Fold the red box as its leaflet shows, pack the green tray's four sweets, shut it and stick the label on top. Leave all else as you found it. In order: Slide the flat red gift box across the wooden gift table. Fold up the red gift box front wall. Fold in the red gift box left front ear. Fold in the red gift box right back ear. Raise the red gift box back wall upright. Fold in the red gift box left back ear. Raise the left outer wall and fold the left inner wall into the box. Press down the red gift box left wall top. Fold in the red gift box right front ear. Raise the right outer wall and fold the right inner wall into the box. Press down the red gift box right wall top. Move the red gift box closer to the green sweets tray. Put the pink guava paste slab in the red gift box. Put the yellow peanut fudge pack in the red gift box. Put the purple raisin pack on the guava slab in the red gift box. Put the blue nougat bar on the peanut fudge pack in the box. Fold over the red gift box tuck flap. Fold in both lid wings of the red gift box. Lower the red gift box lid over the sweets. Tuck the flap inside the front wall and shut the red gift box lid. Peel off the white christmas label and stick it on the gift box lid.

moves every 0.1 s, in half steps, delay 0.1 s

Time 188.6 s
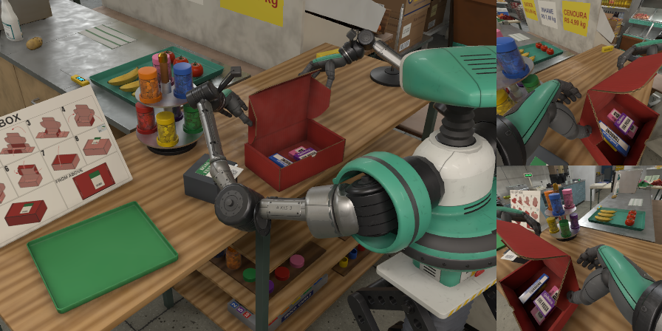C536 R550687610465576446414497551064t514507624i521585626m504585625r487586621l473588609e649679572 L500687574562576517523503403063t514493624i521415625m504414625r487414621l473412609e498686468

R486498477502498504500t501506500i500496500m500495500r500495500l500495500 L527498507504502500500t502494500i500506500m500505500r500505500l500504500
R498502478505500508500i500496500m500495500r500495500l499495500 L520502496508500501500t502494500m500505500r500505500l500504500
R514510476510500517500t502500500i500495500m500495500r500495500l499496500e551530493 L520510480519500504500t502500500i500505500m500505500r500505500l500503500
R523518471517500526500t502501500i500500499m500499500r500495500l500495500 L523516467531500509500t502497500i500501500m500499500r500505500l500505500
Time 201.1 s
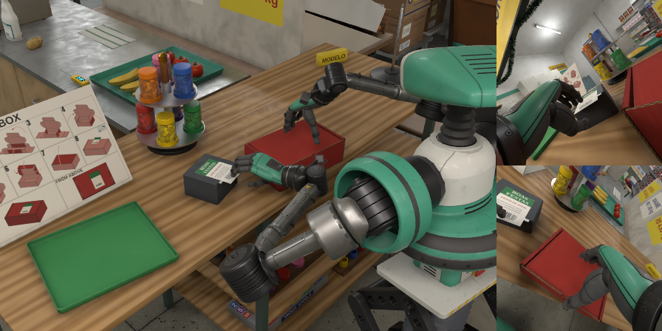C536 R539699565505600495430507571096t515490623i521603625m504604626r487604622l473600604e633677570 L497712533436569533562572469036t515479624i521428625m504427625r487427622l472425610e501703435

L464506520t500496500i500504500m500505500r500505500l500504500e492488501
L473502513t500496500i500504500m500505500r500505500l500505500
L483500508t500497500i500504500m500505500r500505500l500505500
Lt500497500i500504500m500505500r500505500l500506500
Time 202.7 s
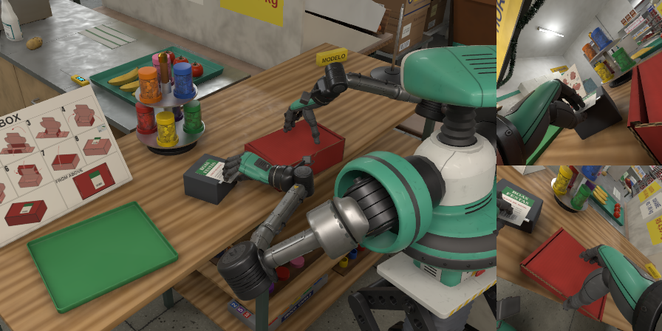C536 R540699565505600495430507571096t515490623i521603625m504604626r487604622l472601604e633677570 L490713537434567534560574469008t515464625i521442626m504441626r488445622l472446610e500701436

L498494500m500503499r500502499l500501500
L496482502500500500500t500495499i499507498
L496470502500500502500t500496499i499508497
L494460503503500506500t501495499
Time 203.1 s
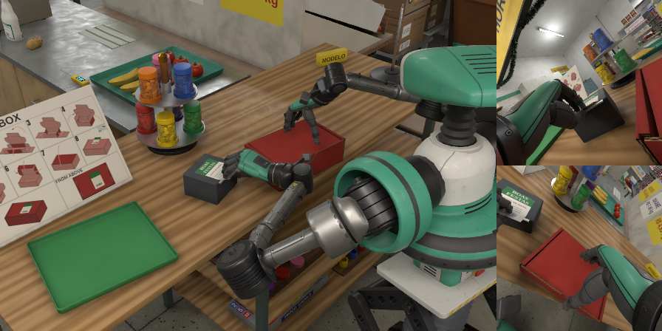C536 R539699565505600495430507571096t515490623i521603625m504604626r487604622l472601604e633677570 L489710538434567534560574470000t515460623i521446625m504444625r487447621l472447610e499701436

L494454503507500511500t501494498m500502499l500501500
L498442502508500515500t501493498i500504499
L502434500508500515500t501494498e489484507
L504438498507500513500i500505498
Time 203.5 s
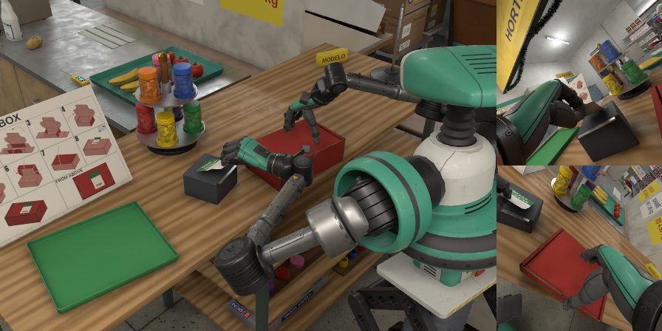C536 R539699565505600495430507571096t515490623i521603625m504604626r487604622l472601604e633677570 L489698538429560536553580473000t515459623i521447625m504444624r487447621l472448610e498699437

L504450498507500511500i500506498m500502499
L504470498505500508500
Li499505498
hold
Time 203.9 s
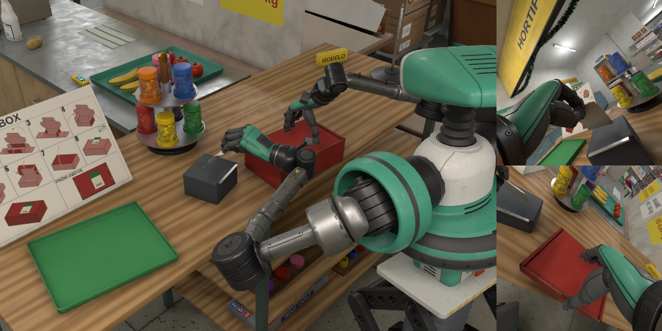C536 R539699565505600495430507571096t515490623i521603625m504604626r487604622l472601604e633677570 L489689538425553539547585476000t515459623i521448625m504444624r487447621l472448610e497697438

Lm501503499
Rt500507501i500498501m500498500r500497500l500497501 L504500504500502500500t501494498
R505498508498494500500t500512501i500492500m500492500r500492500l500493503 L524492520500506500500
R510498519498486500500t500515501i500489500m500489500r500488500l500489504 L546484539500512500500
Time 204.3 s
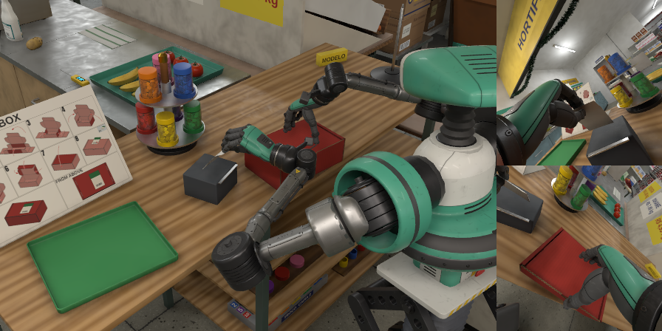C536 R539699565505600495429507570093t515494624i521602626m504603626r487602622l473598606e633677570 L490689538425553539547585476000t515459623i521448625m505445624r487447621l472448610e497697438

R518498532496478502500t500512500i500490500m500489500r500488500l499488503 L566480557500516500500e513514561
R520498540494470503500t500512500i500489500m500489500r500488500l499488501 L577480564500518500500e518514571
R523496546494466501500t500513500i500489500m500488500r500488500 L577486562500520500500e521514564
R523496548496464500500t500506500i500490500m500488500r500488500 L570496555500518500500e522514556
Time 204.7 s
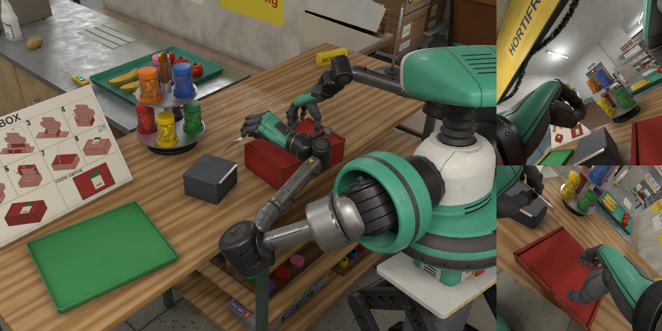C536 R543698572505600493417508555061t515511625i521586626m504588626r487586622l473580611e640678572 L505686551430553548544585470000t515459623i521448625m505445624r487447621l472448610e500700450

R521496548496462500500t500503500i500491500m500490500r500495500l500501499 L568498551500518500500e524512554
R521496548494462501500t500502500i500495500r500495500l500499499 L570500553500518500500e526510552
R523496550494462501500t500499500i500499500m500499500 L573500559500518500500e530508553
R522496552494462501500t500505499i500497499m500498499l500499500 L575502560502520500500e532506553
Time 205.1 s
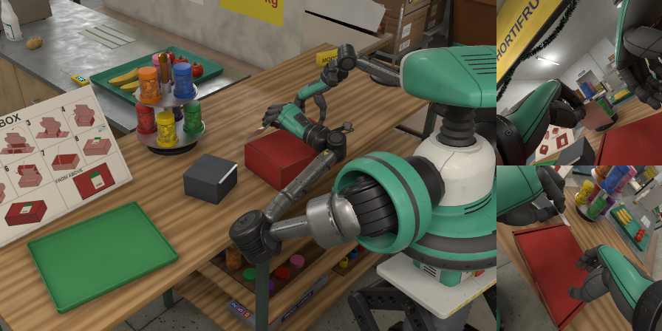C536 R548697582508599491405510530045t515517625i521577626m504576626r487577622l473578609e645678573 L520685563437553556540585464000t515459623i521448625m505445624r487447621l472448610e505703463

R522496552496462498500t500502500i500498500m500499500 L579504560502520500500e532504551
R519496548496464498500t500503500i500498500m500498500 L577502558500520500500e534502551
R514496539498470498500t500499500i500501500m500500501 L561500546500516500500e528500539
R511500527498478498500m500501500 L541502530500512498500
